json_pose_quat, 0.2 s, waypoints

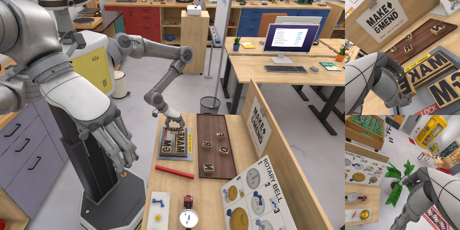R 596 -314 1484, 0 0 -100, 100 0 0, 104, tips 9 -10 133, 25 112 135, 7 113 135, -11 113 131. L 373 298 940, 1 0 -100, -86 -51 -1, 46, tips 13 -17 134, 25 -79 135, 7 -79 136, -11 -46 60. Base. Camera 852 -476 1776, -42 66 -62, 84 54 0
{"right": {"position": [0.596, -0.314, 1.484], "rotation": [0.001, -0.707, -0.707, 0.001], "gripper": 0.104, "thumb": [0.009, -0.010, 0.133], "index": [0.025, 0.112, 0.135], "middle": [0.007, 0.113, 0.135], "ring": [-0.011, 0.113, 0.131]}, "left": {"position": [0.373, 0.298, 0.940], "rotation": [0.004, -0.870, 0.493, -0.005], "gripper": 0.046, "thumb": [0.013, -0.017, 0.134], "index": [0.025, -0.079, 0.135], "middle": [0.007, -0.079, 0.136], "ring": [-0.011, -0.046, 0.060]}, "base": [0.000, 0.000, 0.000]}

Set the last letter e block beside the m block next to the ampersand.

{"right": {"rotation": [0.001, -0.707, -0.707, 0.000]}, "left": {"position": [0.355, 0.263, 0.932], "rotation": [0.003, -0.865, 0.502, 0.000], "gripper": 0.031, "thumb": [0.014, -0.034, 0.132], "index": [0.024, -0.072, 0.134], "middle": [0.006, -0.071, 0.134]}}
